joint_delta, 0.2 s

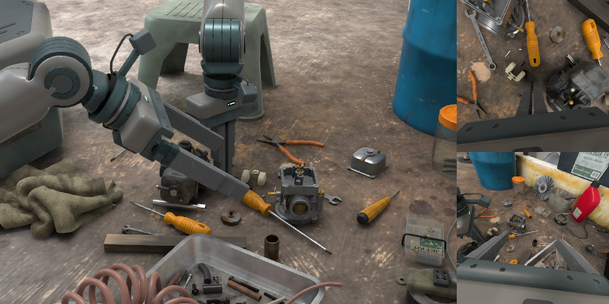R joints 34 15 -38 101 -145 65 0, 703 21 167, 56 56 -62, 71 -71 0, 128. L joints 67 38 -96 94 69 -71 -140, 584 215 12, 1 0 -100, -36 -93 0, 5. Torso joints 18. Camera 1064 -588 590, -44 75 -50, 86 51 1

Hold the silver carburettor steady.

L510506504515505489505495
